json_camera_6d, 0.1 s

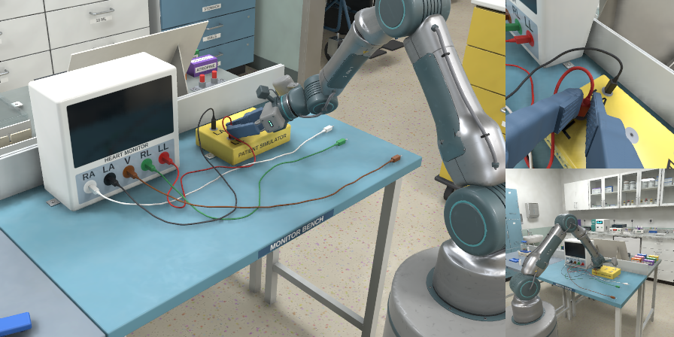R -52 -101 1616, -86 30 41, 20 -54 82, 11. Base. Camera 805, 3 -86 -50
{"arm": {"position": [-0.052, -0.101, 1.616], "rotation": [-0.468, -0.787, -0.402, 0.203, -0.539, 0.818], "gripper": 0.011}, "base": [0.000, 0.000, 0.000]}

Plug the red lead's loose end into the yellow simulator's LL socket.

{"arm": {"position": [-0.052, -0.101, 1.616], "rotation": [-0.464, -0.787, -0.407, 0.203, -0.542, 0.816], "gripper": 0.026}, "base": [0.000, 0.000, 0.000]}
